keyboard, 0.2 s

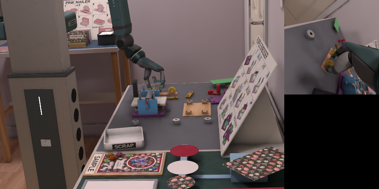R 14 568 1879, 0 95 -33, 99 -4 -12, 10, tips 15 28 124, 16 63 125, 7 44 71. Base. Camera 591, -2 30 95, 100 8 0

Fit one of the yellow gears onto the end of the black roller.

> x10 index 0 -1 1 middle 0 0 -1
